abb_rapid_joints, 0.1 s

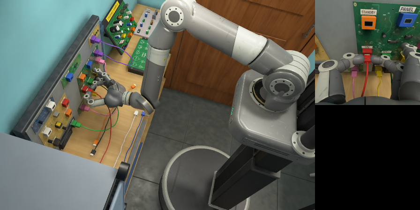R joints 10 75 17 108 27 -95 102, 742 54 1002, 98 0 -21, 0 -100 -1, 12, tips 0 -19 156, 30 94 176, 0 16 158, -30 94 177. Torso joints 987. Base. Camera 342 651 1946, 8 -56 -83, -95 -31 11
MoveAbsJ [9.8,74.7,16.9,108.3,27.2,-94.8,102.3], vmax, fine, tool0;
g_MoveTo 11.7;
Set_thumb [0.0,-18.9,155.8];
Set_index [30.3,94.5,176.4];
Set_middle [0.0,16.1,158.2];
Set_ring [-30.3,93.7,176.7];
Set_torso [986.8];
Set_base [0.0,0.0,0.0];

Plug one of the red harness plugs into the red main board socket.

MoveAbsJ [9.1,74.8,16.6,106.1,26.6,-92.2,101.6], vmax, fine, tool0;
g_MoveTo 0.0;
Set_thumb [0.0,1.0,144.9];
Set_index [30.3,93.5,176.4];
Set_middle [0.0,-16.0,137.3];
Set_ring [-30.3,94.0,176.5];
Set_base [0.2,0.0,0.0];
